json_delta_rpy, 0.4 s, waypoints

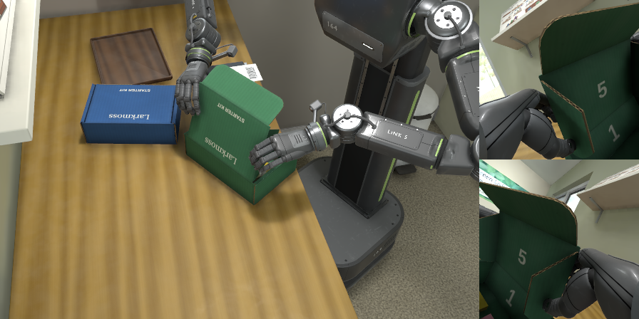R 524 -113 145, 32 54 -78, 76 34 55, 37, tips 13 14 105, 18 64 105, 3 64 105, -11 65 102, -23 66 92. L 514 91 132, 45 -43 -78, -83 12 -54, 37, tips 14 -14 104, 18 -63 105, 4 -63 105, -10 -64 102, -23 -66 92. Base. Camera 1058 618 958, -45 -50 -74, -75 66 1

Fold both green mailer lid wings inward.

{"right": {"position": {"x": 10.1, "y": 1.5, "z": -13.2}, "rotation": {"roll": 1.9, "pitch": -13.2, "yaw": -0.5}, "grip": 0.45, "thumb": {"thumb_x": 1.1, "thumb_y": 0.5, "thumb_z": -1.0}, "index": {"index_x": 0.1, "index_y": -0.3, "index_z": 0.0}, "middle": {"middle_x": -0.2, "middle_y": 0.7, "middle_z": 0.0}, "ring": {"ring_x": 0.0, "ring_y": 0.5, "ring_z": 0.0}, "little": {"little_x": 0.0, "little_y": -0.1, "little_z": 0.0}}, "left": {"position": {"x": 13.4, "y": 0.4, "z": -9.6}, "rotation": {"roll": 1.2, "pitch": -13.3, "yaw": 0.2}, "grip": 0.42, "thumb": {"thumb_x": 2.4, "thumb_y": -3.4, "thumb_z": -0.1}, "ring": {"ring_x": 0.1, "ring_y": -0.8, "ring_z": -0.3}, "little": {"little_x": 0.2, "little_y": 0.2, "little_z": 0.3}}, "base": {"forward": 0.1, "left": 0.0, "turn_left": 0.0}}
